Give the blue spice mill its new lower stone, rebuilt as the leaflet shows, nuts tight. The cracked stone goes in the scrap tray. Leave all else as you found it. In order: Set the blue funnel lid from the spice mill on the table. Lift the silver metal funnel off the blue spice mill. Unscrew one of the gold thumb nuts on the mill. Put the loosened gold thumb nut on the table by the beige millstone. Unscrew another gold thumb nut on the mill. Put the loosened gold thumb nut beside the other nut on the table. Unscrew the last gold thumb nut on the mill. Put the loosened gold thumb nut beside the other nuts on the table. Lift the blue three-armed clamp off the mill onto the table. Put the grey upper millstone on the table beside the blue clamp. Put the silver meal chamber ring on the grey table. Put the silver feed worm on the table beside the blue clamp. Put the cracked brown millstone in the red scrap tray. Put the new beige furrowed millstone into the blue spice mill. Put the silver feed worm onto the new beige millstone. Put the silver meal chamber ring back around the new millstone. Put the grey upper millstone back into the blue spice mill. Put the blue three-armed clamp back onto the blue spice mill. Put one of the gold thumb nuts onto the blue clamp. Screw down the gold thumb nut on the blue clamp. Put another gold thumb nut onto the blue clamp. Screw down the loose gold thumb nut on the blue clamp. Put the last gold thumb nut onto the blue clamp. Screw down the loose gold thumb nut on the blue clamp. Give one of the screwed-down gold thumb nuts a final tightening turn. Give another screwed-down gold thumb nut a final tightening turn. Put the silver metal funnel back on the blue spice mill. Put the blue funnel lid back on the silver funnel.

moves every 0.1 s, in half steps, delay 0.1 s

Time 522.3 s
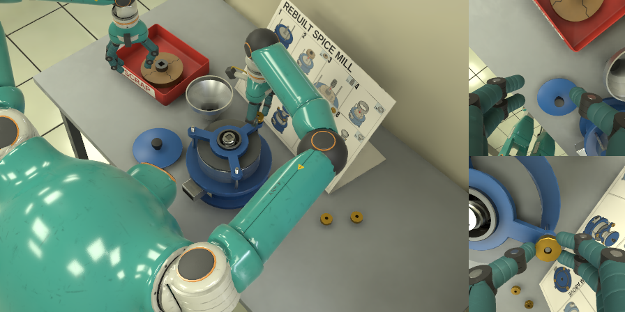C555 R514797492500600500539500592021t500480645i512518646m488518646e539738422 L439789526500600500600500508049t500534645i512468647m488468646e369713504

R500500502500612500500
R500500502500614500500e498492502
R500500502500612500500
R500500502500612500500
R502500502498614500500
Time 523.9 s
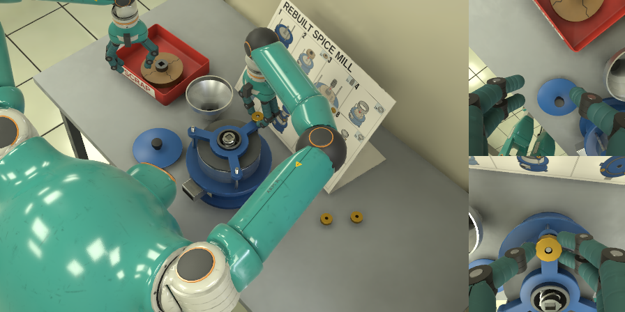C555 R514797493500600500568500427022t500480646i512519647m488520647e539736422 L439789526500600500600500508049t500534645i512468647m488468646e369713504

R500500500500470500500t500497500i500504500m500504500
R500500500500438500500t500496500i500505500m500505500
R500500498500406500500i500504500m500503500
R498500498500390500500e502500498
R498500500500388502500
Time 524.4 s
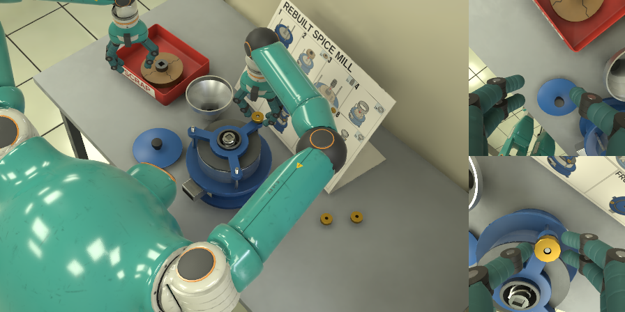C555 R514797492500600500594500466031t500476646i512524647m488524647e539737422 L439789526500600500600500508049t500534645i512468647m488468646e369713504

R500500500500388502500
R500500498502388500500e502500498
R500500498502390500500
R502500500500388500500
R502502500500388500500
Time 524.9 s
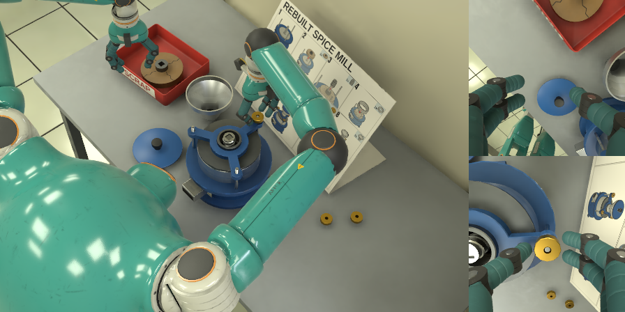C555 R514797492500600500568500574033t500475646i512525647m488525647e540737421 L439789526500600500600500508049t500534645i512468647m488468646e369713503

R500500500500390500500e502500500
R500498500500388500500
R500498500500388500500
R502500500500388500500
R502502500500388500500e498498500
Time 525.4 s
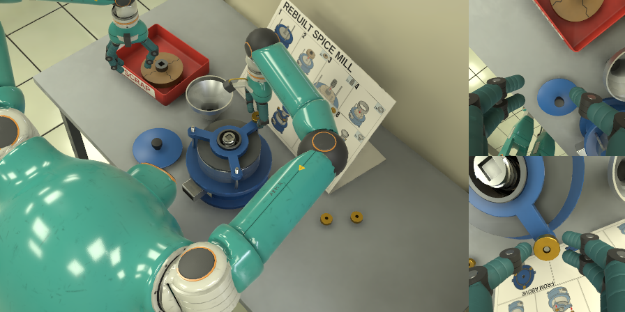C555 R514797492500600500468500595033t500475646i512525647m488525647e540738422 L439789526500600500600500508049t500534645i512468647m488468646e369713504

R500500500500388500500
R500498500500390500500
R500502500500388502500
R502500502500388500500e500500502
R500500502500390500500
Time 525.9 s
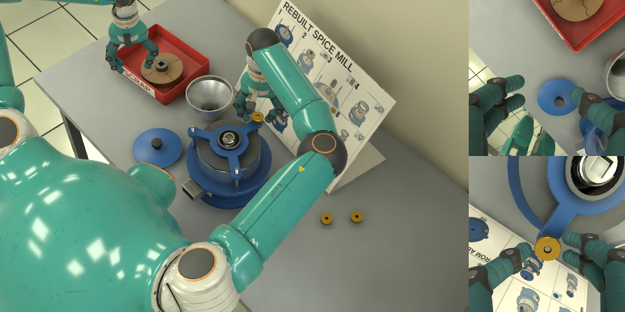C555 R514797492500600500402500518033t500475646i512525647m488525647e540739422 L439790526500600500600500508049t500534645i512468647m488468646e369713504

R500500502500388500500
R500500500500388500500
R500500500500388500500e500496500
R498500500500388500500
R498500502500390502500
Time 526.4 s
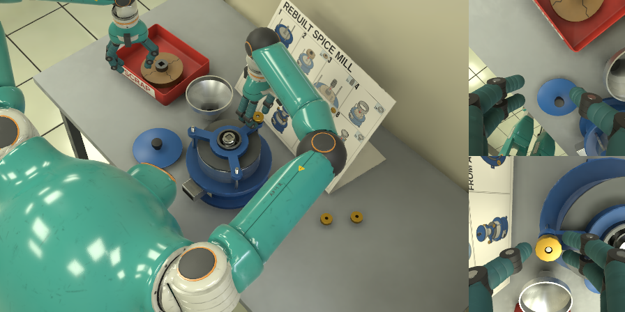C555 R514797493500600500437500422033t500475646i512525647m488525647e539739422 L439789526500600500600500508049t500534645i512468647m488468646e369713504

R498500502500388502500
R500500500502396500500e500498498
R500500498502436500500
R500500498500480500500
hold
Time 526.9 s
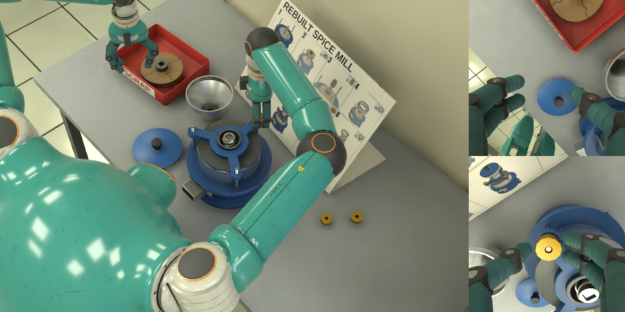C555 R514796493500600500512500401033t500475646i512525647m488525647e539739422 L439789526500600500600500508049t500534645i512468647m488468646e369713503

R500500502500500500500
hold
hold
R500500500500504500500t500505500i500495500m500496500
R500500498500508500500t500506500i500494500m500495500
R500500498500510500500m500495500
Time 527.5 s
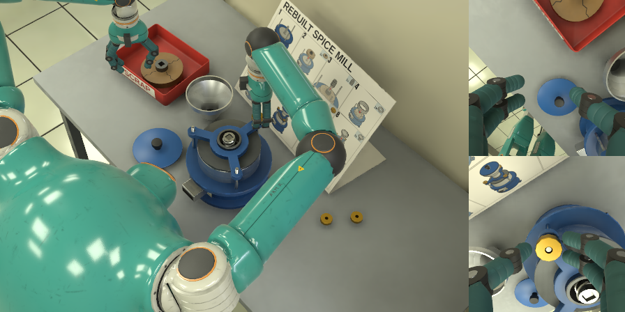C555 R514797493500600500513500401033t500475646i512525647m488525647e539740422 L439789526500600500600500508049t500534645i512468647m488468646e369713503

R500500500500510500500i500494500m500495500
R500502500500508500500t500501500i500499500m500495500
R500502500500516500500t500504499i500497499m500498499
R500500500500554500500t500509497i500494498m500495498
R500500500500592500500t500514495i500490497m500492497
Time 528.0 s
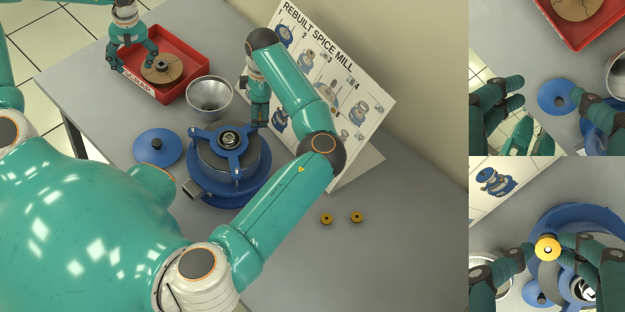C555 R514797493500600500502500400024t500479646i512520647m488519647e539740422 L439789526500600500600500508049t500534645i512468647m488468646e369713503

R500500500500606500500t500515494i500490496m500491497e500494500
R500500500498610500500i500489496m500490497
R500500500498612500500
R500500498500614500500
R500500498500614500500m500491497e502494498
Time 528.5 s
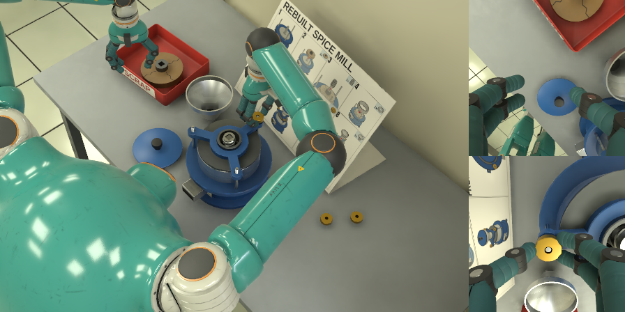C555 R514797493500600500424500434020t500481645i512518647m488518646e539740422 L439789526500600500600500508049t500534645i512468647m488468646e369713503

R498500500500612500500
R498500500500612498500
R498500500500614500500
R498500500500612500500e500494500
R498500500500612500500
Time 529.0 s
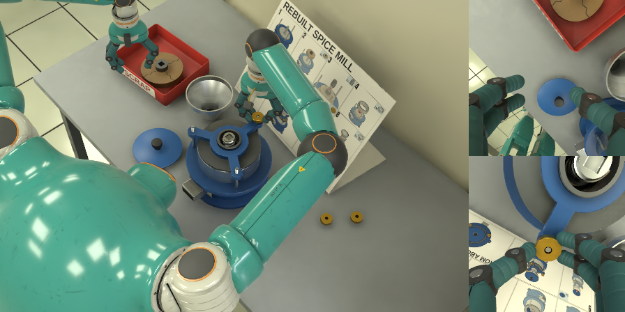C555 R514797492500600500411500545020t500481645i512518646m488518646e540739421 L439789526500600500600500508049t500534645i512468647m488468646e369713503

R498500500500612500500
R498500502500614500500
R498500502498614500500e498494502
R498500502500612500500
R500500502500612500500
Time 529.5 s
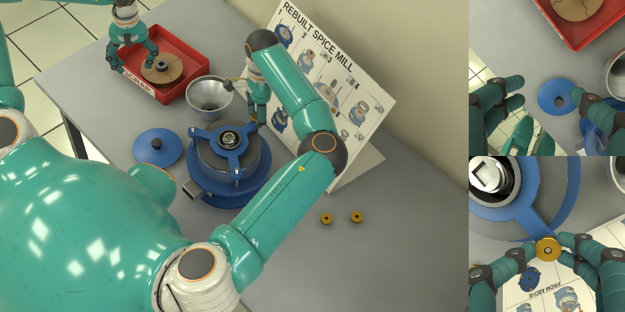C555 R514797492500600500498500600020t500481645i512518646m488518646e540738422 L439789526500600500600500508049t500534645i512468647m488468646e369713504

R500500502500614500500
R500500502500612500500e498492502
R500500502500610500500
R500500502500612500500
R500500502500614500500
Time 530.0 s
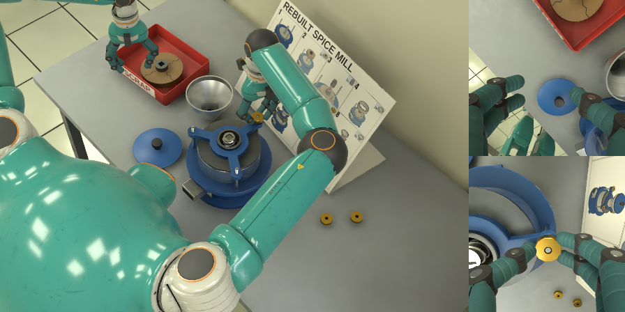C555 R514797492500600500586500551020t500481645i512518646m488518646e539737422 L439789526500600500600500508049t500534645i512468647m488468646e369713503

R502500502500612500500e498492502
R502500502500612500500
R502500502498612500500
R502500502498606500500
R500500500500564500500
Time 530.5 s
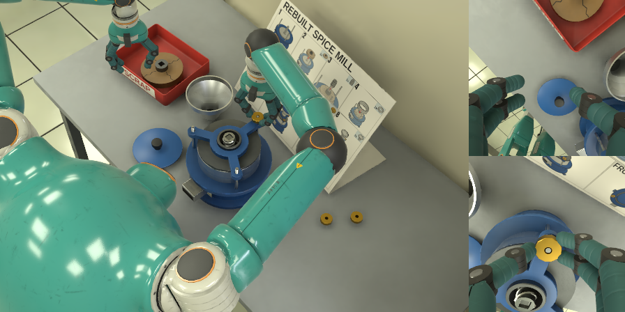C555 R513797492500600500590500457020t500481645i512518646m488518646e539737422 L439789526500600500600500508049t500534645i512468647m488468646e369713503

R500500500500524500500
R500500500500504500500
hold
Rt500510497i500492498m500493498
R500498500500496500500t500504499i500497499m500498499
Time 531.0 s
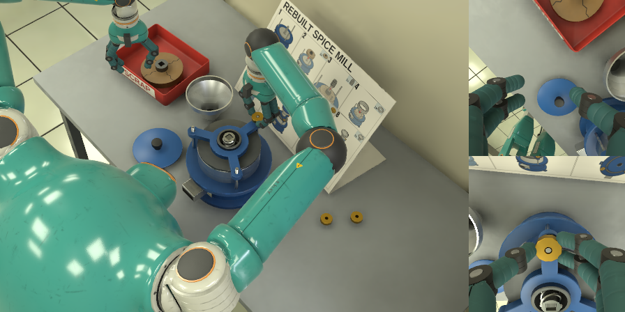C555 R514797493500600500566500425020t500481645i512518646m488518646e539737422 L439789526500600500600500508049t500534645i512468647m488468646e369713503

R500498500500490500500t500499500i500501500m500501500
R500500500500482500500t500498500i500502500m500502500
R500500500500470500500t500497500i500503500m500503500e502494500
R500500500500438500500t500496500i500504500m500504500
R500500500500406500500m500504500
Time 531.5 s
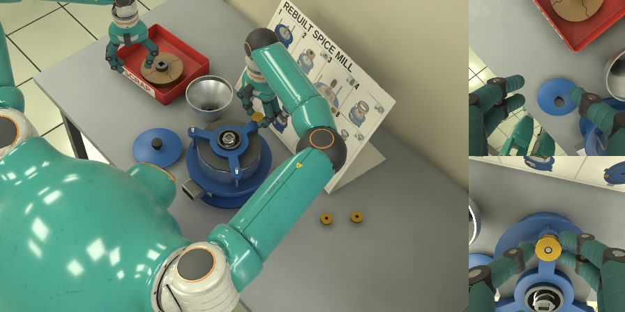C555 R514797492500600500574500433025t500478646i512521647m488520646e539736422 L439789526500600500600500508049t500534645i512468647m488468646e369713504

R500498500502392500500
R500500498500390500500e500500498
R500500498500388500500
R500500500500388500500
R500502500500388500500
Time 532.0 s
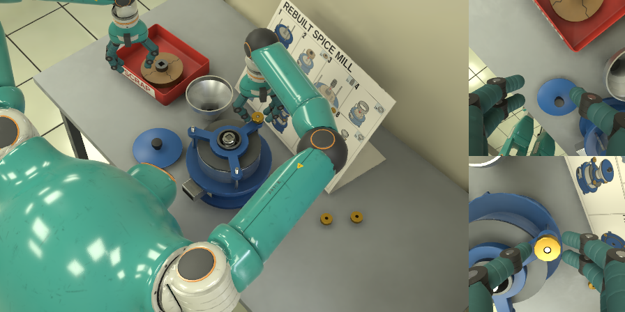C555 R514797492500600500596500529032t500475646i512524647m488524647e539737422 L439789526500600500600500508049t500534645i512468647m488468646e369713504

R502500500500390500500e500500498
R500500498500388500500
R500500500500388502500
R500502500500388502500e500502500
R502498500500390500500
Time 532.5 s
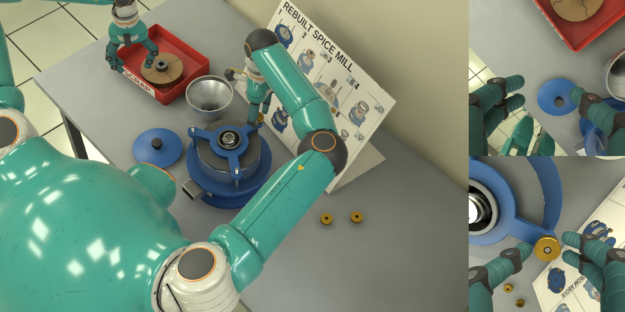C555 R514797492500600500520500598032t500475646i512524647m488524647e540739422 L439789526500600500600500508049t500534645i512468647m488468646e369713504

R502498500500390500500
R500502500500388500500
R500500500500388500500e502498500
R500500500500388500500
R502500502500388500500
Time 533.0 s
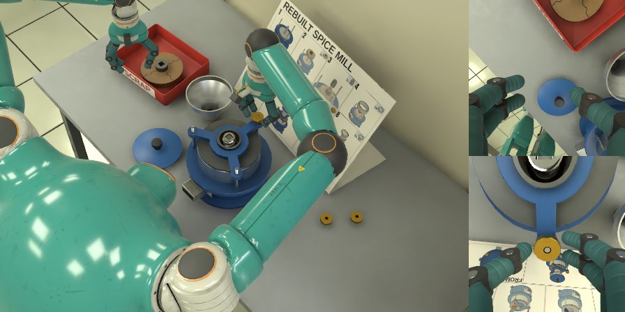C555 R514797492500600500425500566032t500475646i512524647m488524647e540739422 L439789526500600500600500508049t500534645i512468647m488468646e369713504

R502498502502386500500
R500500500500388500500e498498500
R500500500500388500500
R498500502500388500500
R498504500500388500500
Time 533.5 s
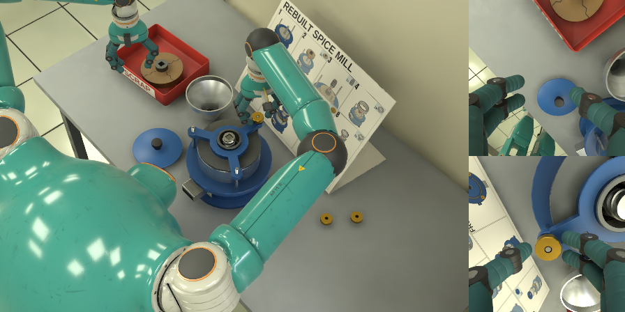C555 R514797492500600500406500465032t500475646i512524647m488524647e540739422 L439789526500600500600500508049t500534645i512468647m488468646e369713503

R500500502500390500500e500498500
R502498500500390500500
R500498500500388500500
R498500500500396500500
R498502500500436500500e498496500
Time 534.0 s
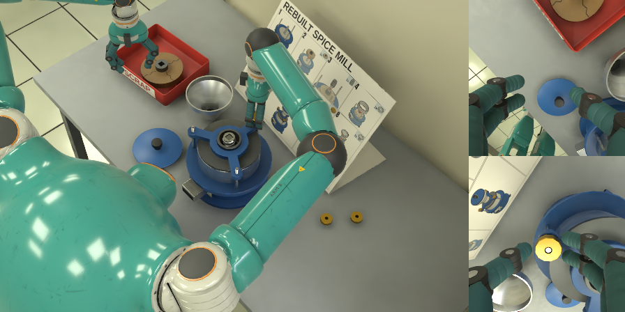C555 R514797493500600500485500401032t500475646i512524647m488524647e540740422 L439789526500600500600500508049t500534645i512468647m488468646e369713504

hold
hold
hold
hold
hold
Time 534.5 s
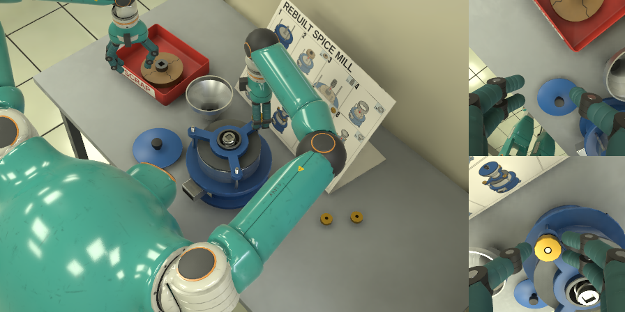C555 R514797492500600500514500401032t500475646i512524647m488524647e539740422 L439789526500600500600500508049t500534645i512468647m488468646e369713504

R500498500500504500500t500506500i500494500m500495500
R500498502500506500500
R500500502500508500500t500506500m500495500
R500500500500510500500t500506500i500494500m500495500
R500500500500510500500t500503499i500497499m500498500
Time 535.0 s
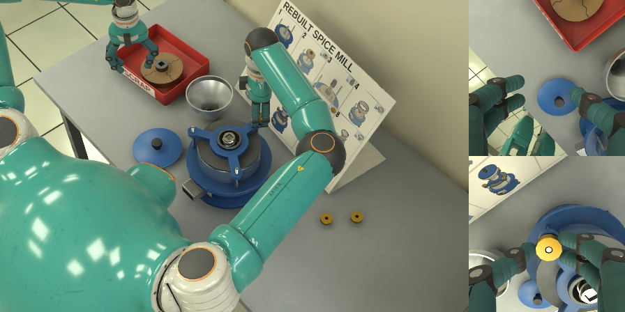C555 R514797493500600500508500400023t500480646i512520647m488521647e539739422 L439789526500600500600500508049t500534645i512468647m488468646e369713503

R500500500500516500500t500508497i500494498m500495498
R500500500500552500500t500513494i500490496m500491496
R500500500500592500500t500514494i500489496m500490496
R500500500500608500500t500514494i500488496m500490497e502496498
R500500498500610500500t500512496i500490497m500491498
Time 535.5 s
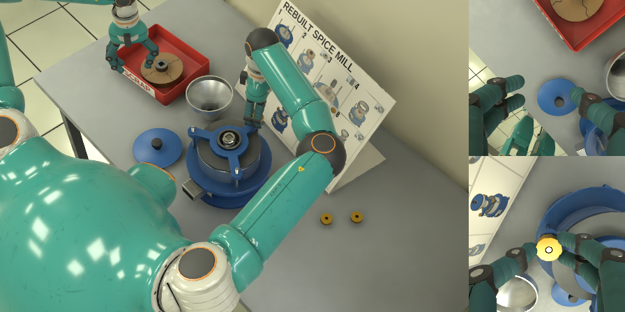C555 R514797493500600500458500409021t500481645i512519647m488519646e539740422 L439789526500600500600500508049t500534645i512468647m488468646e369713504

R500500500500612500500t500510497i500492498m500493499
R498500500500614500500t500511496i500491497m500492498
R498500500500614500500t500513495i500490496m500491497e500494500
R498500500500614500500t500514494i500489496
R498500500500614500500m500491497
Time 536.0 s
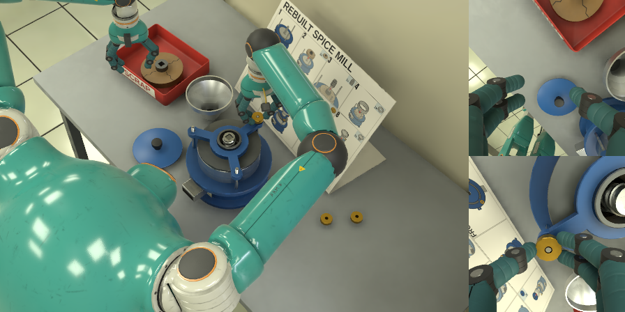C555 R514797492500600500400500493021t500481646i512518647m488519646e540739422 L439789526500600500600500508049t500534645i512468647m488468646e369713504

R498500500500612500500
R498500502500612500500e498494500
R498500502500612500500
R498500502500612500500
R498500502500614500500
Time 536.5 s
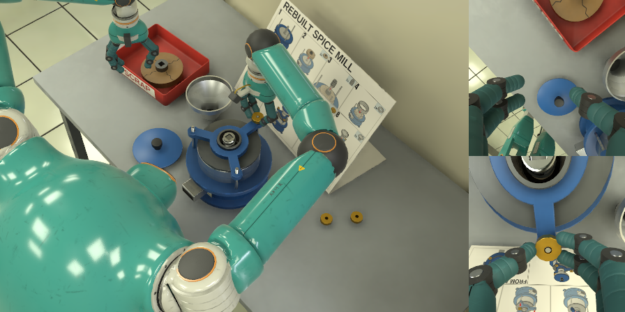C555 R514797492500600500446500584021t500481645i512518646m488518646e540739422 L439789525500600500600500508049t500534645i512468647m488468646e369713503

R498500502500614500500e500494500
R500500502500612500500
R500500502500612500500
R500500502500612500500
R499500504500612500500e498492502
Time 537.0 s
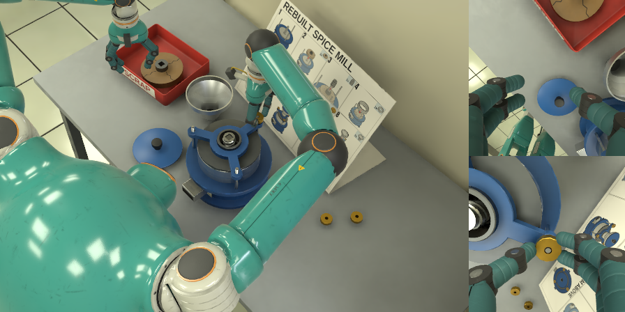C555 R514797492500600500549500587020t500481645i512518646m488518646e540738421 L439789526500600500600500508049t500534645i512468647m488468646e369713504

R499500504500612500500
R500500502500612500500
R500500502500612500500
R502500502498614500500e498492502
R502500502498614500500
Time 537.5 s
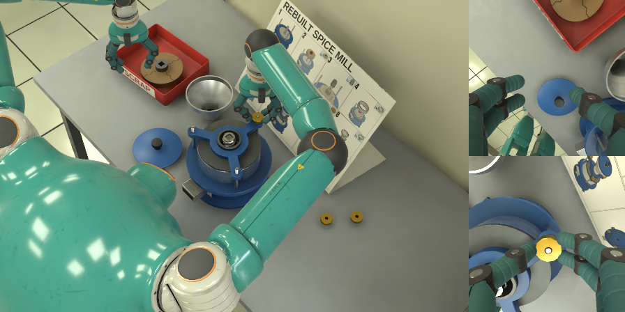C555 R513797492500600500600500499020t500481645i512518646m488519646e540738422 L439789526500600500600500508049t500534645i512468647m488468646e369713504

R502500502500612498500
R502500502500606498500
R502500500500566500500
hold
R500500500t500512496i500492498m500492498
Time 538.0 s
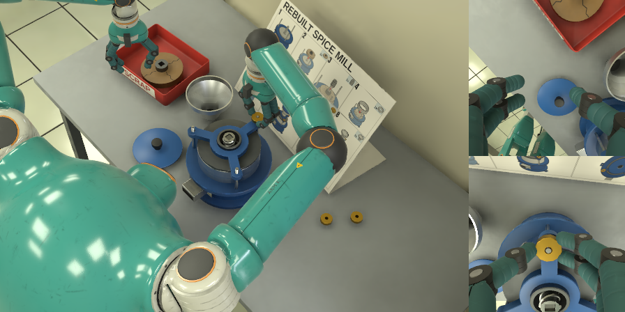C555 R514797493500600500567500426020t500481645i512518646m488519646e539737422 L439789526500600500600500508049t500534645i512468647m488468646e369713504

R500500500500500500500t500510497i500493498m500494498
hold
Rt500508497i500494498m500495498
R500500500500496500500t500503499i500498499m500498499
R500500500500492500500t500499500i500501500m500501500
R500500500500484500500t500498500i500502500m500502500
R500500500500470500500t500497500i500503500m500503500
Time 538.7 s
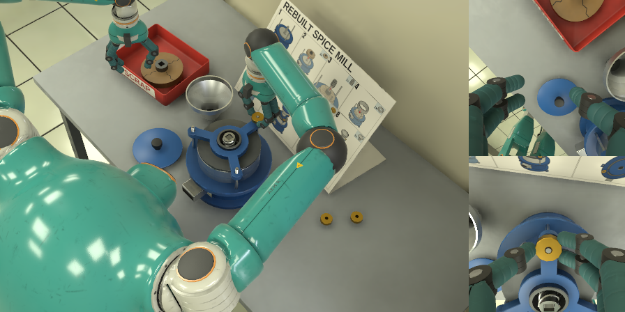C555 R514797493500600500570500429023t500479646i512520647m488520646e539737422 L439789526500600500600500508049t500534645i512468647m488468646e369713504

R500500500500436500500t500496500i500504500m500504500e500496500
R500500500500404500500m500504500
R500500500500392500500i500503500m500502500
R500500498500390502500
R500500498500390502500t500499500e500500498
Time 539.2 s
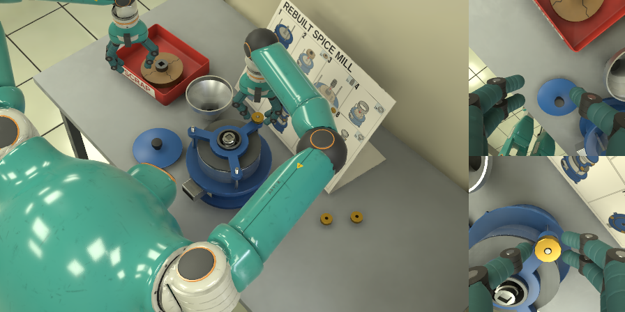C555 R514797492500600500600500497032t500475646i512524647m488524646e539737422 L439789526500600500600500508049t500534645i512468647m488468646e369713504

R500500500502388500500
R500500500502388500500
R500502498500388500500
R500500500500388500500e500498500
R500498500500388500500
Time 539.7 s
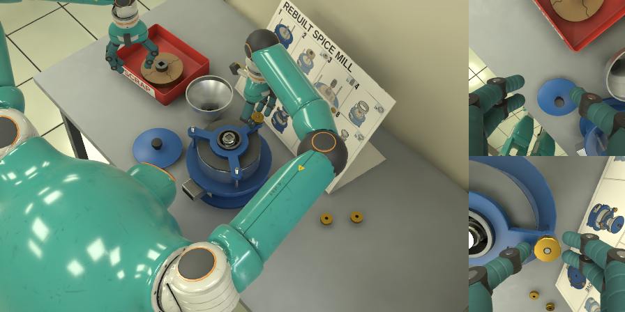C555 R514797492500600500551500586033t500474646i512525647m488524646e540739422 L439790526500600500600500508049t500534645i512468647m488468646e369713504

R502498500500388500500
R502502500500388500500
R500500500500388500500e500500500
R500500500500388500500
R502500500500388500500
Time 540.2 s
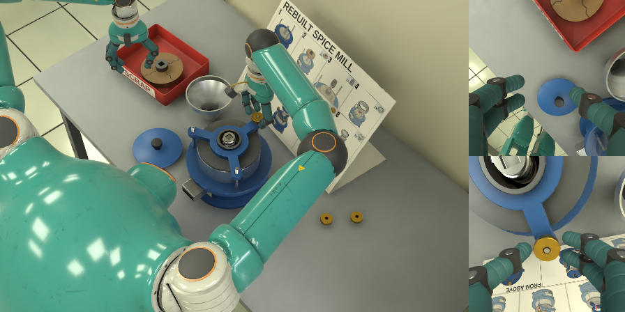C555 R514797492500600500449500586033t500474646i512525647m488524646e540739422 L439789526500600500600500508049t500534645i512468647m488468646e369713504

R502500500500390500500
R500500502500388500500e500498500
R500500502500390500500
R500500500500390500500
R500500500500388500500e498500500
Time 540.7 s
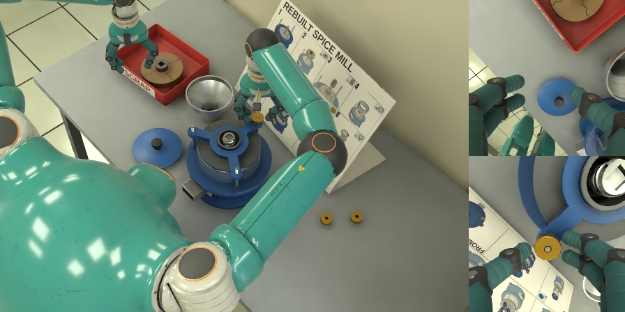C555 R514797493500600500400500497033t500474646i512525647m488524646e540739422 L439789526500600500600500508049t500534645i512468647m488468646e369713504

R500500502500388500500
R500500502500388500500
R498502500500388502500
R498500500500388502500e500496500
R500500500500388500500
